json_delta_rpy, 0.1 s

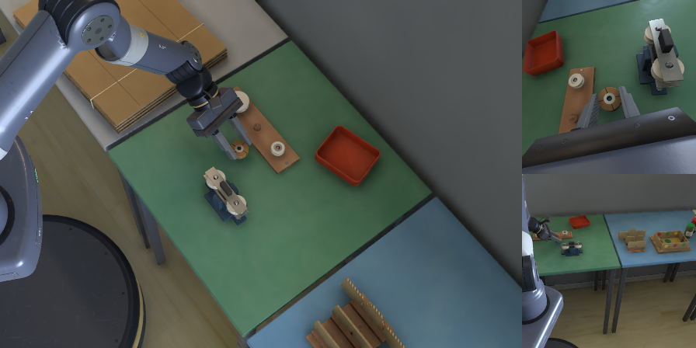R 589 110 41, 43 -58 -69, -80 -61 2, 36. Base. Camera 435 -523 1292, 14 41 -90, 98 -21 5

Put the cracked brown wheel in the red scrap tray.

{"arm": {"position": {"x": 23.6, "y": -4.0, "z": 5.9}, "rotation": {"roll": -0.1, "pitch": -0.3, "yaw": 1.5}, "grip": 0.24}}
